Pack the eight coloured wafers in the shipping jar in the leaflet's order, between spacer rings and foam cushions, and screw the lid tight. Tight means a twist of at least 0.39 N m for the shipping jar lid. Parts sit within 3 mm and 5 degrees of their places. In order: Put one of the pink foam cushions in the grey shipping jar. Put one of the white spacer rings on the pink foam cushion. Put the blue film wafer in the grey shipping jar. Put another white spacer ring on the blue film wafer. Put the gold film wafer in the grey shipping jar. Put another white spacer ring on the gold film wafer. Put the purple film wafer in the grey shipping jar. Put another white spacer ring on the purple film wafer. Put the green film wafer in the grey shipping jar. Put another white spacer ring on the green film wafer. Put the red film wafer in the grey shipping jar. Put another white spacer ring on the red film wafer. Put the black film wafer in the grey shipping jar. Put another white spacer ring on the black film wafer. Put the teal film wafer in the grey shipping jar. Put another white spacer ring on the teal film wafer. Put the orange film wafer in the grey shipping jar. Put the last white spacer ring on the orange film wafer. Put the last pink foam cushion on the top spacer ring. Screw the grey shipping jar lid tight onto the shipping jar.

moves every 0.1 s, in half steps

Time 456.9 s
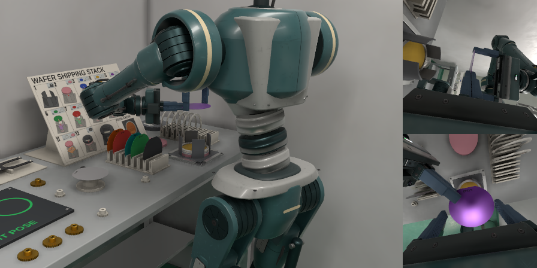C517 R494594623500600500551500586109e563551652 L486595623600500510500400500000e433574546

hold
hold
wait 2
R498500496498500500497 L500500500500500500500
hold
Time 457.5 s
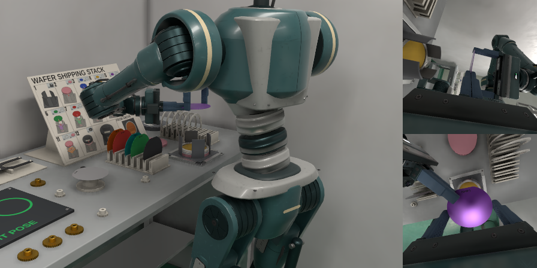C517 R495594623500600500551500586099e563551652 L486595622600500509500400500000e433574546

hold
R500498498
L500500500
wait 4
L500500500500500500512
hold
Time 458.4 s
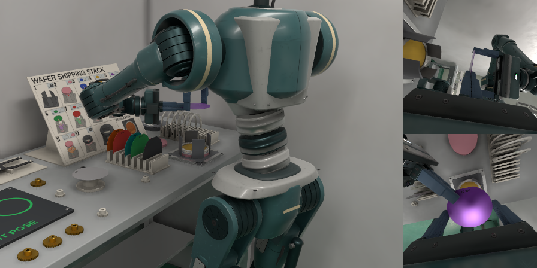C517 R494594623500600500551500586099e563551652 L485595622600500509500400500002e432574545

R500500500
hold
L494500500
L484500503
